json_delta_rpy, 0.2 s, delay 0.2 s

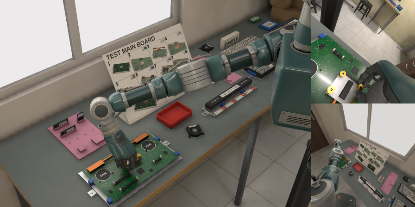R 540 162 851, 8 -4 -100, -89 46 -9, 13, tips 15 32 124, 24 60 126, 7 60 125, -10 40 66, -21 39 59. Base. Camera 189 948 1802, 23 -75 -63, -96 -29 0

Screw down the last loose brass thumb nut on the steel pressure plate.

{"arm": {"position": {"x": -1.2, "y": 1.0, "z": -0.2}, "rotation": {"roll": -0.2, "pitch": 0.5, "yaw": -20.8}, "grip": 0.00, "thumb": {"thumb_x": 0.8, "thumb_y": 3.0, "thumb_z": -2.5}, "index": {"index_x": -0.7, "index_y": -4.2, "index_z": -1.6}, "middle": {"middle_x": 0.0, "middle_y": -0.4, "middle_z": -1.9}, "ring": {"ring_x": 0.0, "ring_y": 0.0, "ring_z": -1.4}, "little": {"little_x": 0.1, "little_y": 0.0, "little_z": -1.0}}}
